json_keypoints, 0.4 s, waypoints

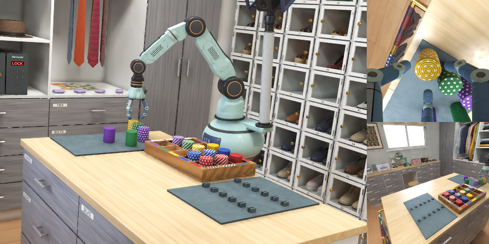R 448 -185 105, -1 0 -100, 0 100 0, 64, tips 0 -40 147, 34 20 147, -35 20 147. Base. Camera 1680 1922 601, -58 -79 -20, -81 57 10
{"arm": {"points": [448.2, -185.1, 224.5, 447.5, -226.9, 104.5, 447.6, -143.0, 104.5], "thumb": [0.0, -40.3, 147.0], "index": [34.3, 19.7, 146.8], "middle": [-34.5, 20.2, 147.1]}, "base": [0.0, 0.0, 0.000]}

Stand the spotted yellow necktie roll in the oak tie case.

{"arm": {"points": [447.2, -184.9, 192.8, 446.1, -226.7, 72.8, 447.0, -142.8, 72.9], "index": [34.5, 19.7, 146.7], "middle": [-34.4, 20.2, 147.1]}, "base": [0.1, 0.0, 0.000]}
